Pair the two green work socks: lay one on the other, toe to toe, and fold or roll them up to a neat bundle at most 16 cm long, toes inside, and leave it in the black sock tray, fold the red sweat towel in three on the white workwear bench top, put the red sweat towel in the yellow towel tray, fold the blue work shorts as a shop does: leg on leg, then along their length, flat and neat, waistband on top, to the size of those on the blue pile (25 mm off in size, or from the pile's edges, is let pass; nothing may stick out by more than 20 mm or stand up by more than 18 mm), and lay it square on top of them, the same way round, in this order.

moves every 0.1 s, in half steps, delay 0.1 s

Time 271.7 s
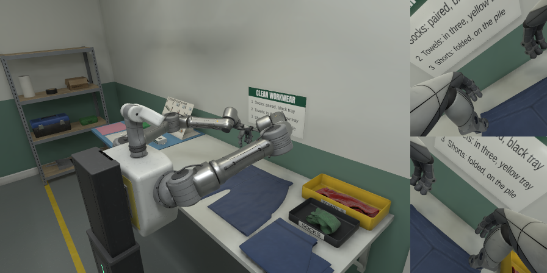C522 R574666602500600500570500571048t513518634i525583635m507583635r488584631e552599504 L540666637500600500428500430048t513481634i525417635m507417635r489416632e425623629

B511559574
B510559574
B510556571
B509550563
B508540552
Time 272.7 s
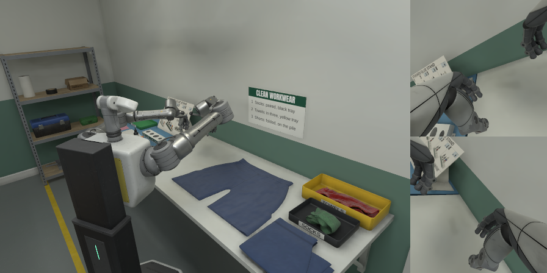C522 R496666680501600500542500591048t513519634i525583635m507583635r488584631e515599575 L452666701501600500456500410048t513481634i525417635m507417635r489416632e354623654

hold
hold
hold
hold
hold
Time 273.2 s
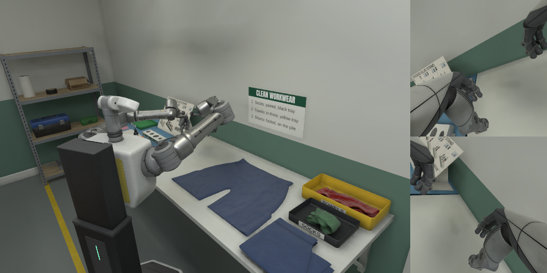C522 R496666680500600500542500591048t513519634i525583635m507583635r488584631e514599575 L452666702500600500456500410048t513481634i525417635m507417635r489416632e354623654

hold
hold
R500498494500504500500 L497498492500504500500
R505498490500508500500 L495498484500508500500
R511498483500516500500 L494498470500516500500
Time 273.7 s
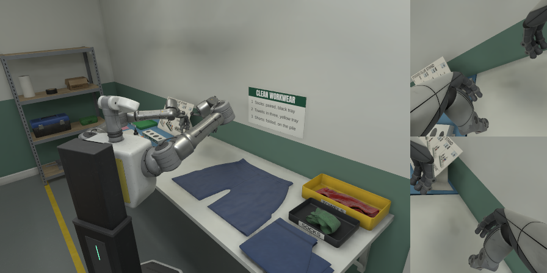C522 R497666680500600500544500590048t513519634i525583635m507583635r488584631e515598575 L452666701500600500455500411048t513481634i525417635m507417635r489416632e353623654

R516498477502524500500 L493498455500524500500
R520498471502532500500 L492500445500530500500
R524500468502536500500 L492500439500534500500
R524502468500538500500 L490502437500536500500
R524502470500538500500 L490502435498538500500
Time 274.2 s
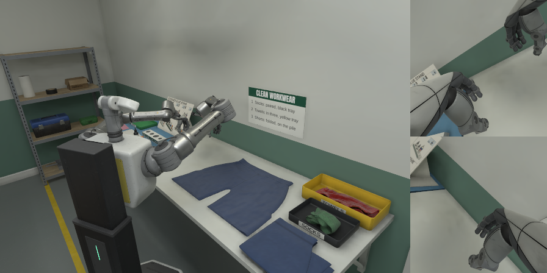C522 R502666674500600502565499576048t513519634i525583635m507583635r488584631e515594573 L450666688500600501435500424048t513481634i525417635m507417635r489416632e344624654

R524504470500538500500 L490504437498538500500e470500500
R524504470500536500500 L492506437498536500500
R524504470500536500500 L492506437500536500500
R524504470500536500500 L494506437500536500500
R524506471500538500500 L492504437498538500500
